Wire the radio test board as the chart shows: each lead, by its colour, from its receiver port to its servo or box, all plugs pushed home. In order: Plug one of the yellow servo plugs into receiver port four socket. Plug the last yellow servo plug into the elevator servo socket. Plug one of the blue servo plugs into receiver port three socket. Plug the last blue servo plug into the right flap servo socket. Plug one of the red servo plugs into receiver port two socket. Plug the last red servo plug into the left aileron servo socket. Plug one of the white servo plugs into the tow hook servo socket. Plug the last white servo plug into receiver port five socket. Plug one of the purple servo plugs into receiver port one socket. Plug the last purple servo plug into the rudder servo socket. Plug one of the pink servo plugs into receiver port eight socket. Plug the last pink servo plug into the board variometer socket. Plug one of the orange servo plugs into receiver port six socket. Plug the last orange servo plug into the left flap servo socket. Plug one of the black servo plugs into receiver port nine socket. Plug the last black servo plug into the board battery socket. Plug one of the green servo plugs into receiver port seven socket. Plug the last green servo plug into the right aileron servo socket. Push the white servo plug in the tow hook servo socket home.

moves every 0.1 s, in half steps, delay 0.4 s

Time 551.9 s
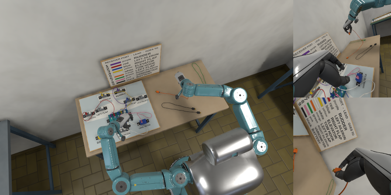C564 R562777415532588534456482588004t516533624i516559626m507545563e630745370 L476778342530595507465518408014t515474624i515432626m507457574e468765255

R528556494492508486500m500500502
R509518496t500507498i501492498
Rt500506498
R500500500
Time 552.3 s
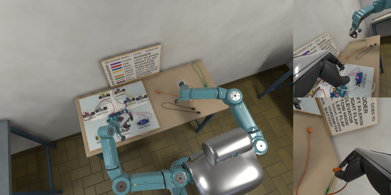C564 R572797411551583520465499594004t516534624i516560626m507545564e629753372 L476778342530595507465518408014t515474624i515432626m507457574e468765255

hold
Ri501493498
hold
hold
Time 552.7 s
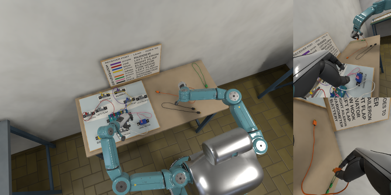C564 R574800411553582519466501594004t516533624i516560626m507545565e629754372 L476778342530595507465518408014t515474624i515432626m507457574e468765255

B500503500
B500510500
B500519500
B500526500
B500533500
